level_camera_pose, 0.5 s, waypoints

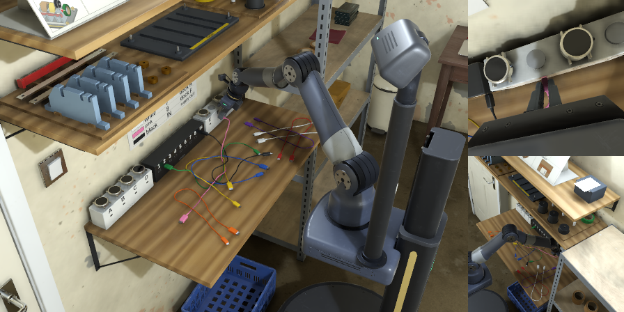R -62 1114 1745, -38 90 23, 50 0 86, 12. Base. Camera 2085, -1 60 80, 100 1 0
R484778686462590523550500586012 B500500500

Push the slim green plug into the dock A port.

R485778686462590522550500587027
